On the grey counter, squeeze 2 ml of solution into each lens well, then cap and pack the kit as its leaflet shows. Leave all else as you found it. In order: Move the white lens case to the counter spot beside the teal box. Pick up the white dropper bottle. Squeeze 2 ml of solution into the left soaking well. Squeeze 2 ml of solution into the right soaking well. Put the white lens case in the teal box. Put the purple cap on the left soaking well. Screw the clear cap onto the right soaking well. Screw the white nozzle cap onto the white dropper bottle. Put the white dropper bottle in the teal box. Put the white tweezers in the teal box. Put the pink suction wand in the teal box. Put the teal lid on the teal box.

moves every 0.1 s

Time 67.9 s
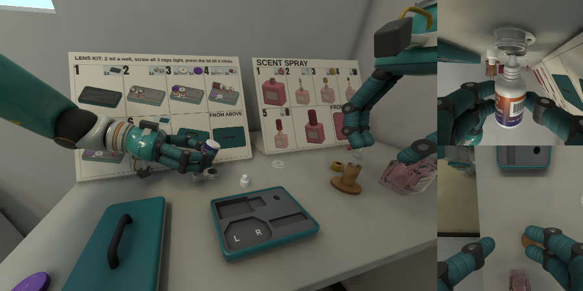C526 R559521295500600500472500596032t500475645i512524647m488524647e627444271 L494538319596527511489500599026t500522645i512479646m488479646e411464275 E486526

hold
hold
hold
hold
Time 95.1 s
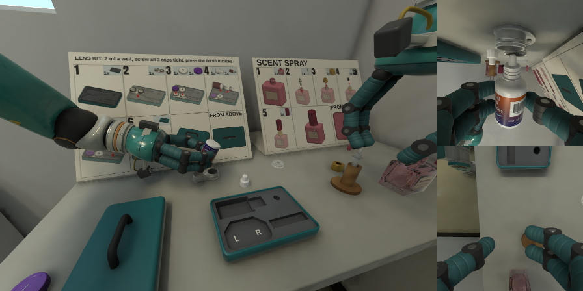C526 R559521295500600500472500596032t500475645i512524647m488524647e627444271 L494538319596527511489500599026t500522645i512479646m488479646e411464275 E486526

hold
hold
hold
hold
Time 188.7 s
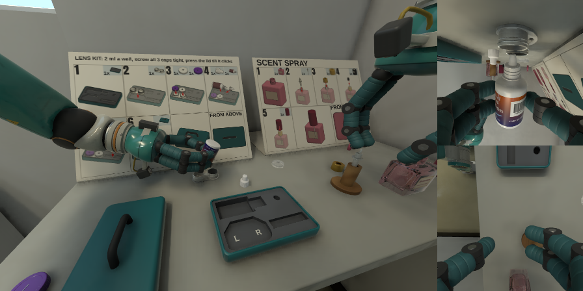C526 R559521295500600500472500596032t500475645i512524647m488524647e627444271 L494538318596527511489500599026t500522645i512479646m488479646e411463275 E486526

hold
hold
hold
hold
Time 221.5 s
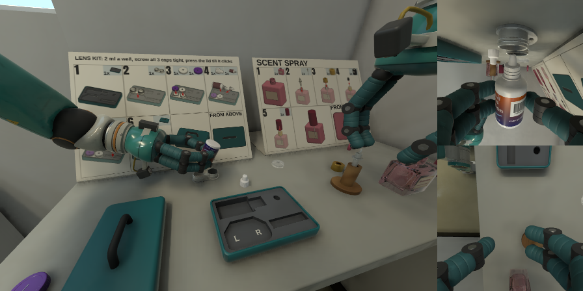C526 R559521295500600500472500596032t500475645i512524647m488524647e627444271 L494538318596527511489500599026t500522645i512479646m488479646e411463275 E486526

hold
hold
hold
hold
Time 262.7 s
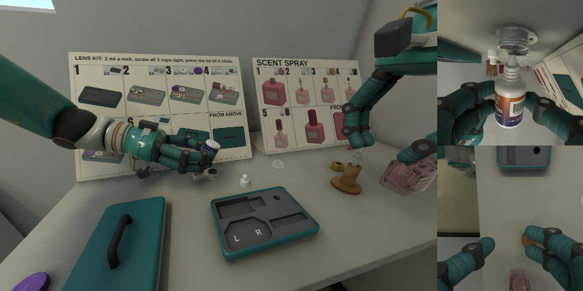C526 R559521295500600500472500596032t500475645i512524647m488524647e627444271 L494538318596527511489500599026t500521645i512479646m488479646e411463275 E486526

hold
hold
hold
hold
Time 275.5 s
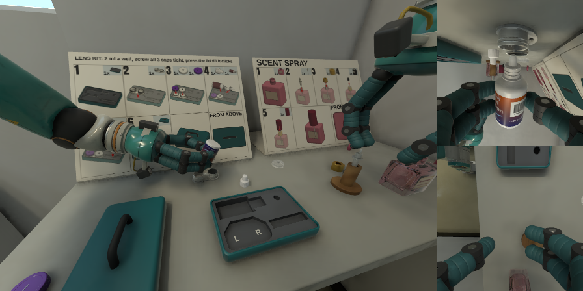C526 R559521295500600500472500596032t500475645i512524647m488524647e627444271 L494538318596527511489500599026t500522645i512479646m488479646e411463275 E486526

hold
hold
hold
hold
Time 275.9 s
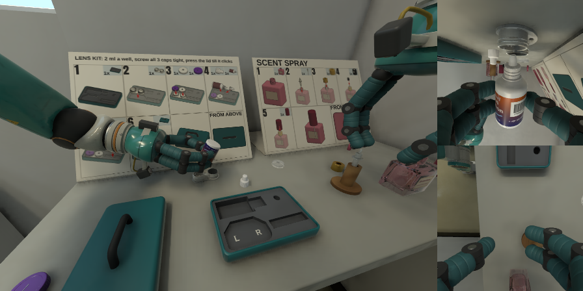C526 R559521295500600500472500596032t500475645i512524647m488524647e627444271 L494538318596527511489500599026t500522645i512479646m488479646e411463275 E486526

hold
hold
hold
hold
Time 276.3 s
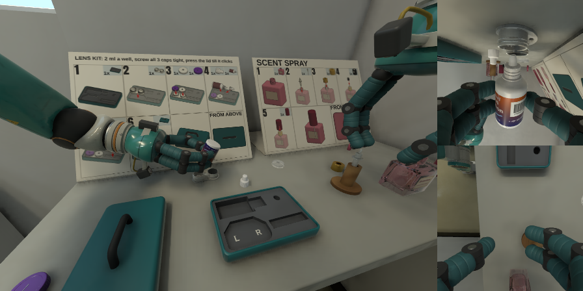C526 R559521295500600500472500596032t500475645i512524647m488524647e627444271 L494538318596527511489500599026t500522645i512479646m488479646e411463275 E486526

hold
hold
hold
hold
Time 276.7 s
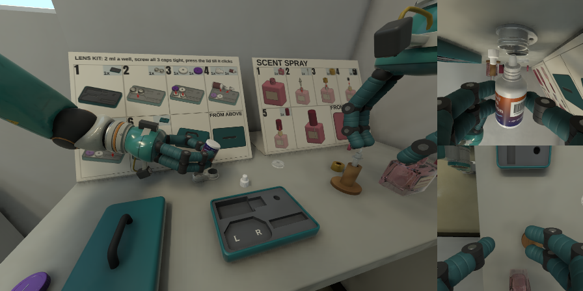C526 R559521295500600500472500596032t500475645i512524647m488524647e627444271 L494538318596527511489500599026t500522645i512479646m488479646e411463275 E486526

hold
hold
hold
hold
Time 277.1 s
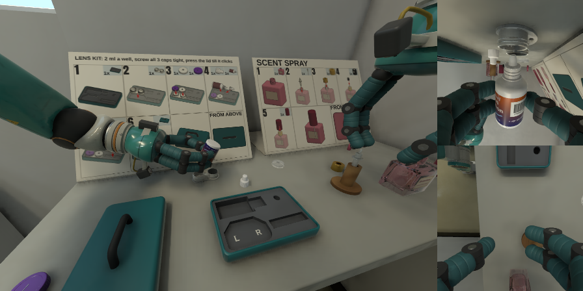C526 R559521295500600500472500596032t500475645i512524647m488524647e627444271 L494538318596527511489500599026t500522645i512479646m488479646e411463275 E486526

hold
hold
hold
hold
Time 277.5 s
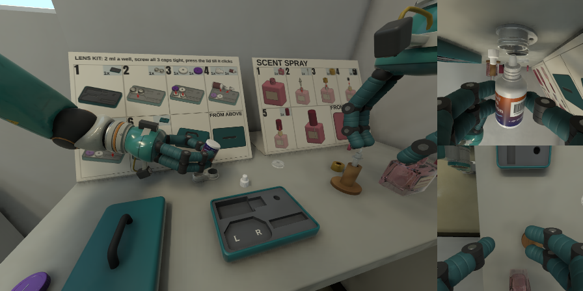C526 R559521295500600500472500596032t500475645i512524647m488524647e627444271 L494538318596527511489500599026t500522645i512479646m488479646e411463275 E486526

hold
hold
hold
hold
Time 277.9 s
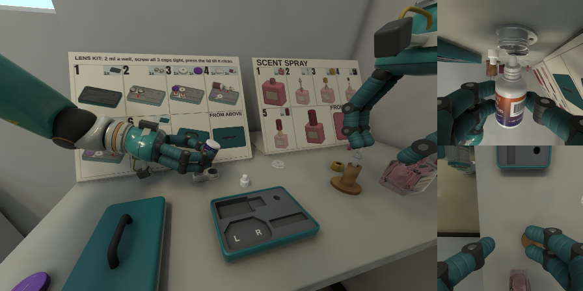C526 R559521295500600500472500596032t500475645i512524647m488524647e627444271 L494538318596527511489500599026t500522645i512479646m488479646e411463275 E486526

hold
hold
hold
hold
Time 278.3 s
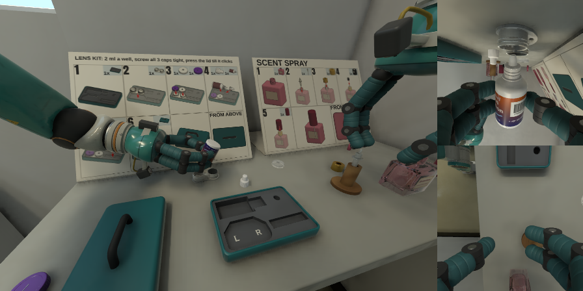C526 R559521295500600500472500596032t500475645i512524647m488524647e627444271 L494538318596527511489500599026t500522645i512479646m488479646e411463275 E486526

hold
hold
hold
hold
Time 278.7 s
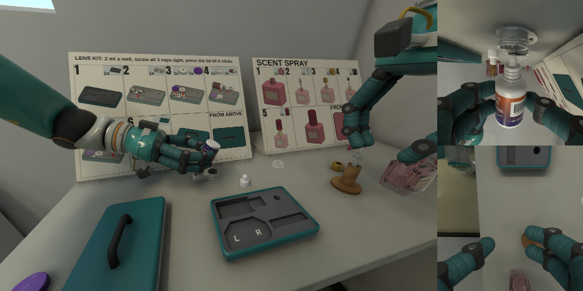C526 R559521295500600500472500596032t500475645i512524647m488524647e627444271 L494538318596527511489500599026t500522645i512479646m488479646e411463275 E486526

hold
hold
hold
hold
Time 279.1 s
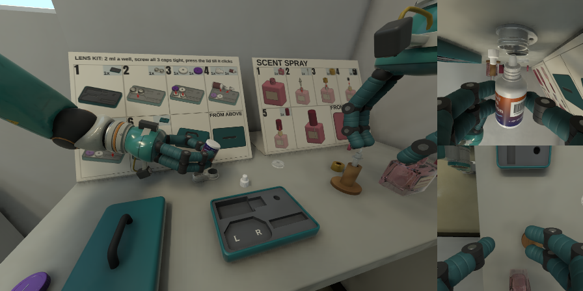C526 R559521295500600500472500596032t500475645i512524647m488524647e627444271 L494538318596527511489500599026t500522645i512479646m488479646e411463275 E486526

hold
hold
hold
hold
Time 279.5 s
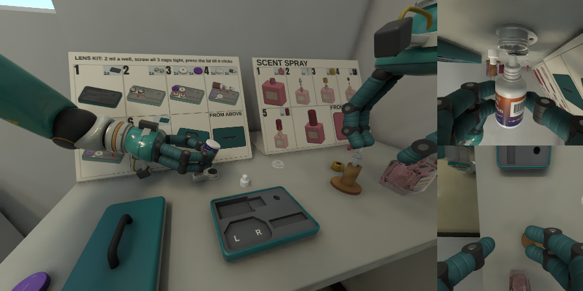C526 R559521295500600500472500596032t500475645i512524647m488524647e627444271 L494538318596527511489500599026t500522645i512479646m488479646e411463275 E486526

hold
hold
hold
hold
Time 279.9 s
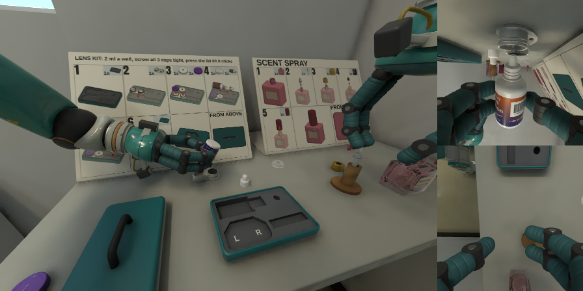C526 R559521295500600500472500596032t500475645i512524647m488524647e627444271 L494538318596527511489500599026t500522645i512479646m488479646e411463275 E486526

hold
hold
Li500509498
hold
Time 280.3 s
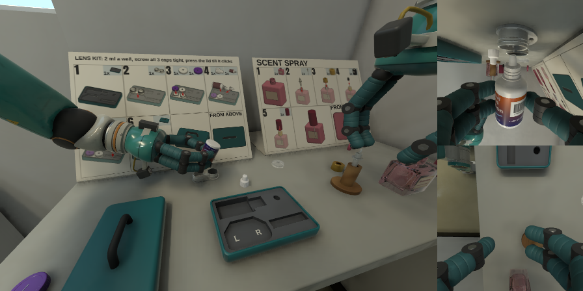C526 R559521295500600500472500596032t500475645i512524647m488524647e627444271 L494538318596527511489500599026t500522645i512479646m488479646e411463275 E486526

hold
hold
hold
hold
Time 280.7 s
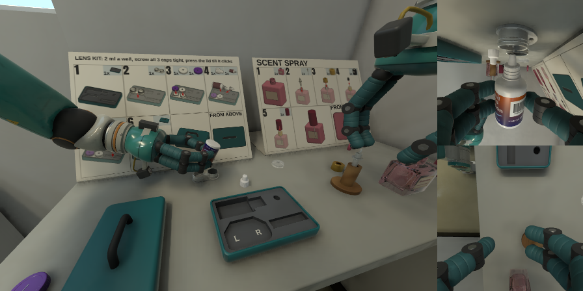C526 R559521295500600500472500596032t500475645i512524647m488524647e627444271 L494538318596527511489500599026t500522645i512479646m488479646e411463275 E486526

hold
hold
hold
hold
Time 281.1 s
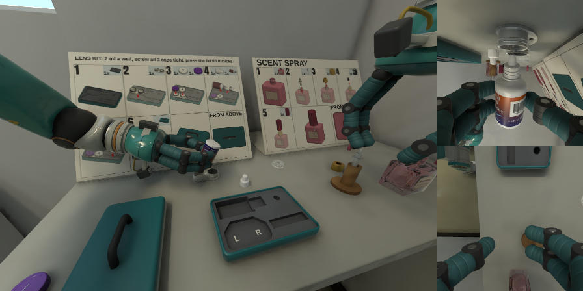C526 R559521295500600500472500596032t500475645i512524647m488524647e627444271 L494538318596527511489500599026t500522645i512479646m488479646e411463275 E486526

hold
hold
hold
hold
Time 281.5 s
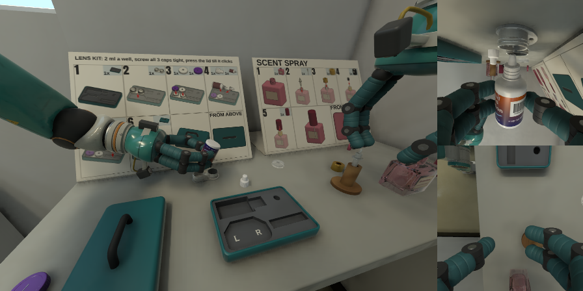C526 R559521295500600500472500596032t500475645i512524647m488524647e627444271 L494538318596527511489500599026t500522645i512479646m488479646e411463275 E486526

hold
hold
hold
hold
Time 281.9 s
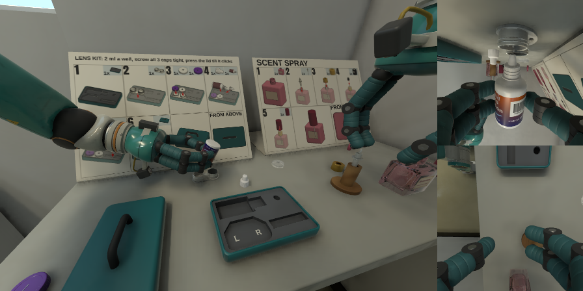C526 R559521295500600500472500596032t500475645i512524647m488524647e627444271 L494538318596527511489500599026t500522645i512479646m488479646e411463275 E486526

hold
hold
hold
hold
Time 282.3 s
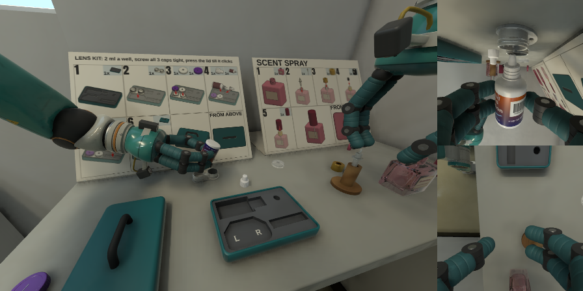C526 R559521295500600500472500596032t500475645i512524647m488524647e627444271 L494538318596527511489500599026t500522645i512479646m488479646e411463275 E486526

hold
hold
hold
hold
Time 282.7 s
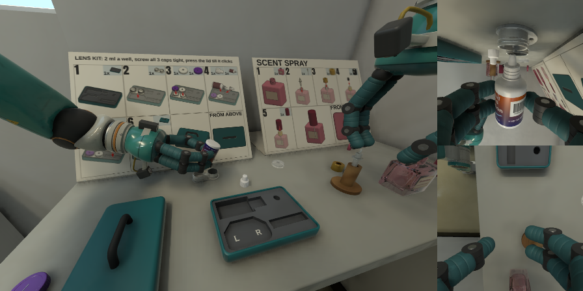C526 R559521295500600500472500596032t500475645i512524647m488524647e627444271 L494538318596527511489500599026t500522645i512479646m488479646e411463275 E486526

hold
hold
hold
hold
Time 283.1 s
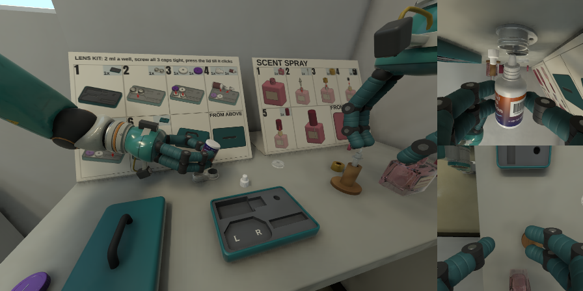C526 R559521295500600500472500596032t500475645i512524647m488524647e627444271 L494538318596527511489500599026t500522645i512479646m488479646e411463275 E486526

hold
hold
hold
hold
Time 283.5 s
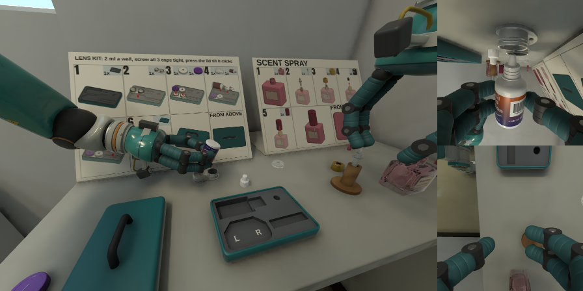C526 R559521295500600500472500596032t500475645i512524647m488524647e627444271 L494538318596527511489500599026t500522645i512479646m488479646e411463275 E486526

hold
hold
hold
hold
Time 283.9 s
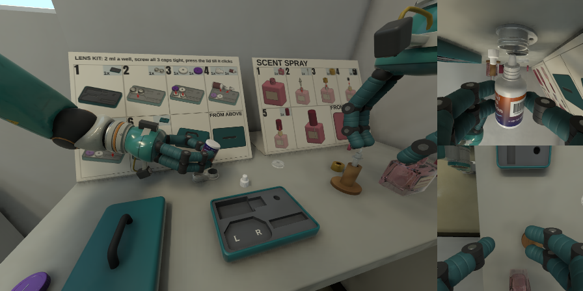C526 R559521295500600500472500596032t500475645i512524647m488524647e627444271 L494538318596527511489500599026t500522645i512479646m488479646e411463275 E486526

hold
hold
hold
hold
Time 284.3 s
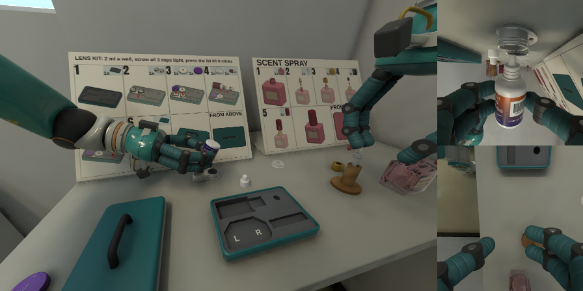C526 R559521295500600500472500596032t500475645i512524647m488524647e627444271 L494538318596527511489500599026t500522645i512479646m488479646e411463275 E486526

hold
hold
hold
hold
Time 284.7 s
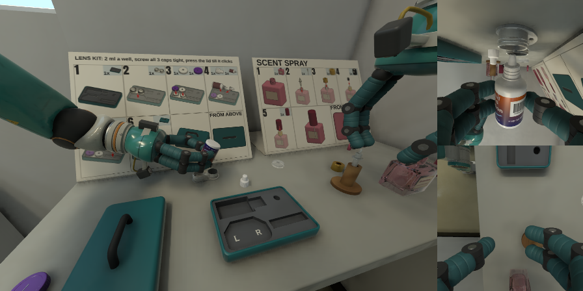C526 R559521295500600500472500596032t500475645i512524647m488524647e627444271 L494538318596527511489500599026t500522645i512479646m488479646e411463275 E486526

hold
hold
hold
hold
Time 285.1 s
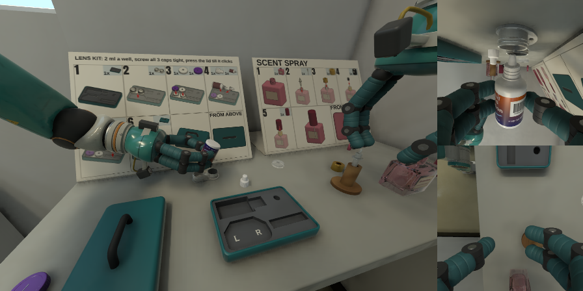C526 R559521295500600500472500596032t500475645i512524647m488524647e627444271 L494538318596527511489500599026t500522645i512479646m488479646e411463275 E486526

hold
hold
hold
hold
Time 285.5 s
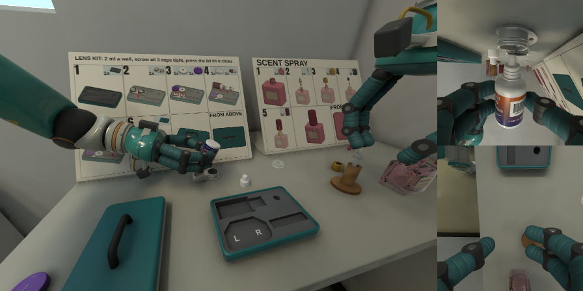C526 R559521295500600500472500596032t500475645i512524647m488524647e627444271 L494538318596527511489500599026t500522645i512479646m488479646e411463275 E486526

hold
hold
hold
hold
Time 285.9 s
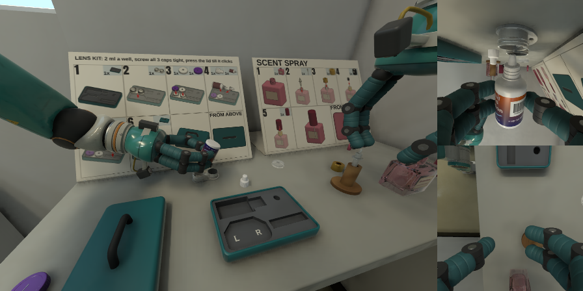C526 R559521295500600500472500596032t500475645i512524647m488524647e627444271 L494538318596527511489500599026t500522645i512479646m488479646e411463275 E486526

hold
hold
hold
hold
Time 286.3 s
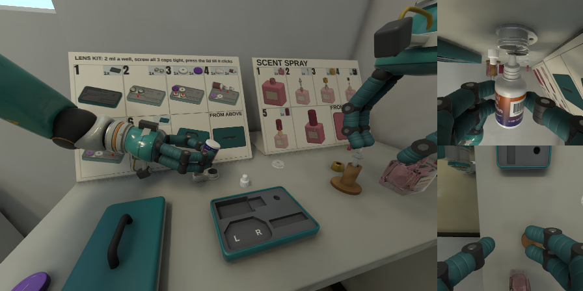C526 R559521295500600500472500596032t500475645i512524647m488524647e627444271 L494538318596527511489500599026t500522645i512479646m488479646e411463275 E486526

hold
hold
hold
hold
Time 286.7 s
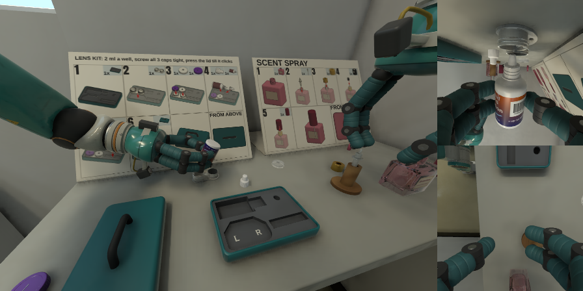C526 R559521295500600500472500596032t500475645i512524647m488524647e627444271 L494538318596527511489500599026t500522645i512479646m488479646e411463275 E486526

hold
hold
hold
hold
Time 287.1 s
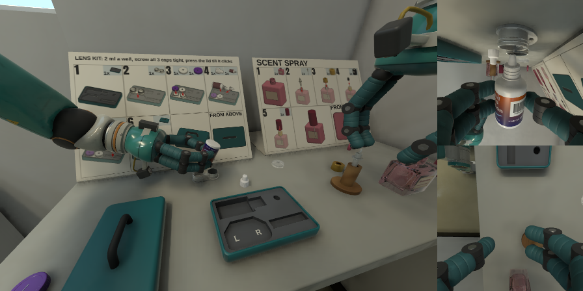C526 R559521295500600500472500596032t500475645i512524647m488524647e627444271 L494538318596527511489500599026t500522645i512479646m488479646e411463275 E486526

hold
hold
hold
hold
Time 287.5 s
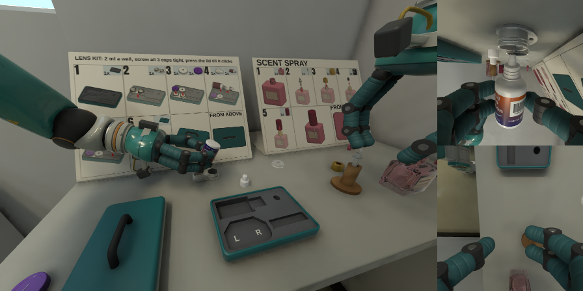C526 R559521295500600500472500596032t500475645i512524647m488524647e627444271 L494538318596527511489500599026t500522645i512479646m488479646e411463275 E486526

hold
hold
hold
hold
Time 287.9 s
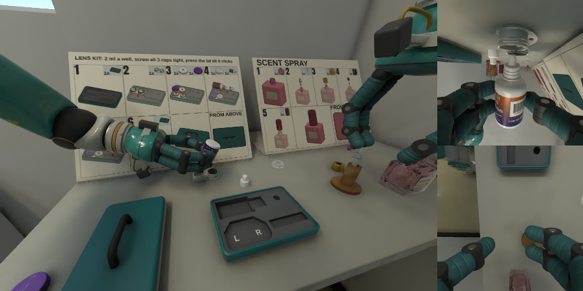C526 R559521295500600500472500596032t500475645i512524647m488524647e627444271 L494538318596527511489500599026t500522645i512479646m488479646e411463275 E486526

hold
hold
hold
hold
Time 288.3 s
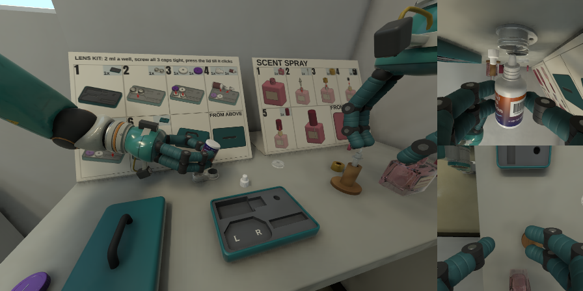C526 R559521295500600500472500596032t500475645i512524647m488524647e627444271 L494538318596527511489500599026t500522645i512479646m488479646e411463275 E486526

hold
hold
hold
hold
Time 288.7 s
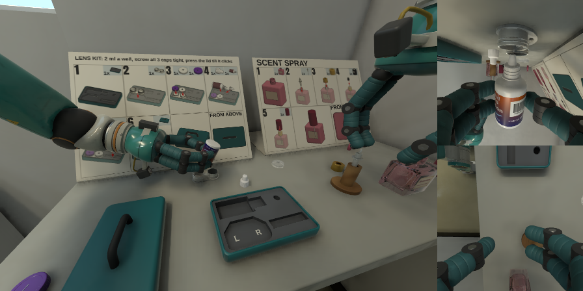C526 R559521295500600500472500596032t500475645i512524647m488524647e627444271 L494538318596527511489500599026t500522645i512479646m488479646e411463275 E486526

hold
hold
hold
hold
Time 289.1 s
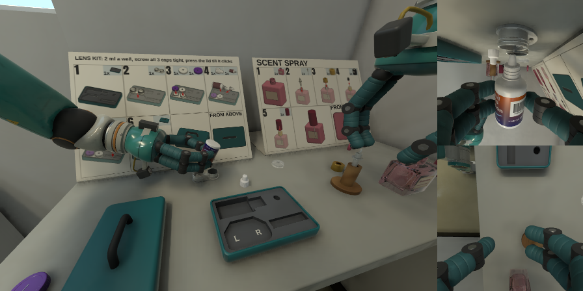C526 R559521295500600500472500596032t500475645i512524647m488524647e627444271 L494538318596527511489500599026t500522645i512479646m488479646e411463275 E486526

hold
hold
hold
hold
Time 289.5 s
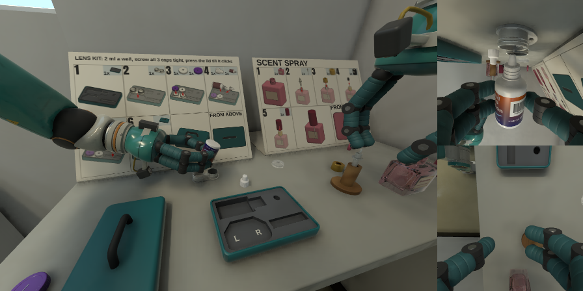C526 R559521295500600500472500596032t500475645i512524647m488524647e627444271 L494538318596527511489500599026t500522645i512479646m488479646e411463275 E486526

hold
hold
hold
hold
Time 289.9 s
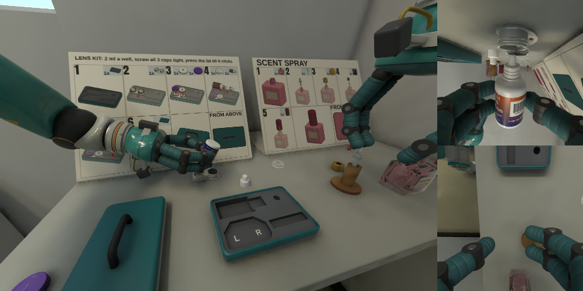C526 R559521295500600500472500596032t500475645i512524647m488524647e627444271 L494538318596527511489500599026t500522645i512479646m488479646e411463275 E486526

hold
hold
hold
hold
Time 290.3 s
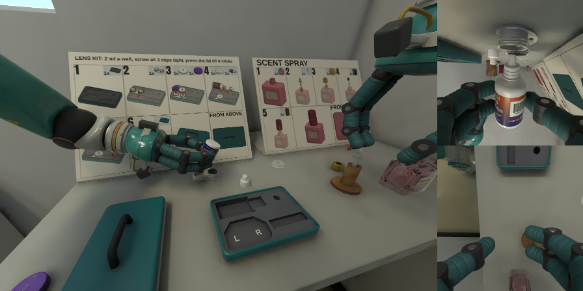C526 R559521295500600500472500596032t500475645i512524647m488524647e627444271 L494538318596527511489500599026t500522645i512479646m488479646e411463275 E486526

hold
hold
hold
hold
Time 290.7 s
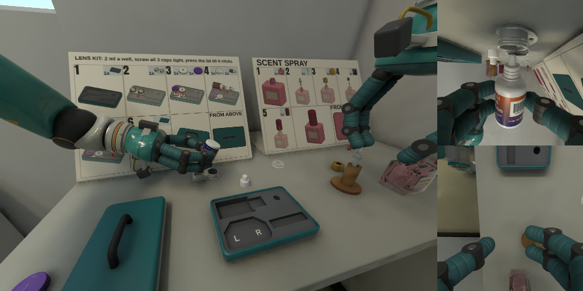C526 R559521295500600500472500596032t500475645i512524647m488524647e627444271 L494538318596527511489500599026t500522645i512479646m488479646e411463275 E486526

hold
Lt500488496i500510497
hold
hold
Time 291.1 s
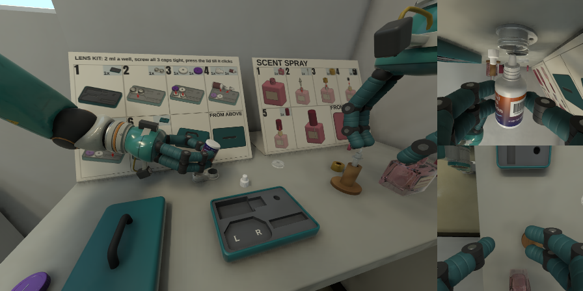C526 R559521295500600500472500596032t500475645i512524647m488524647e627444271 L494538318596527511489500599026t500522645i512479646m488479646e411463275 E486526

hold
hold
hold
hold
